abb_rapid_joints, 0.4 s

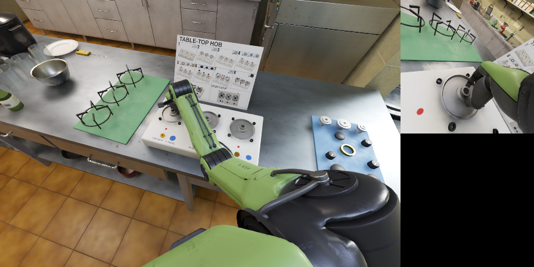R joints 34 1 76 -73 0, 667 -164 80, 0 0 -100, 100 -1 0, 11, tips 2 29 123, 16 66 125, 6 44 70, -10 41 62. Torso joints 807. Base. Head -26 54. Camera 117 -35 672, 52 -25 -82, -44 -90 0
MoveAbsJ [34.1,0.7,76.3,-73.2,0.4], vmax, fine, tool0;
g_MoveTo 11.4;
Set_thumb [2.4,28.8,122.6];
Set_index [15.8,66.5,124.8];
Set_middle [6.3,44.0,70.4];
Set_ring [-10.0,40.5,62.0];
Set_torso [806.9];
Set_base [0.0,0.0,0.0];
Set_head [-25.9,54.5];

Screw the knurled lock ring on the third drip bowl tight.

MoveAbsJ [34.1,0.5,76.5,-73.6,0.8], vmax, fine, tool0;
g_MoveTo 26.1;
Set_thumb [14.8,16.7,124.6];
Set_index [14.8,73.5,125.7];
Set_middle [6.3,44.0,70.0];
Set_ring [-10.0,40.5,62.1];
Set_base [-0.1,0.0,0.1];
Set_head [-25.8,54.5];
